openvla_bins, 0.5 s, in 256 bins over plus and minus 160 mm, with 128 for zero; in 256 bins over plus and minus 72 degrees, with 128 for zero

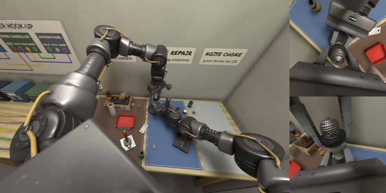R 73 40 724, -44 -41 80, 89 -31 33, 33. L 74 5 687, 1 72 69, -82 40 -41, 54. Base. Head 39 44. Camera 613, 0 -72 -69

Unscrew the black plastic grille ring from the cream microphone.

128 128 128 128 128 128 0 128 130 130 128 125 125 160 128 128 128 128 128
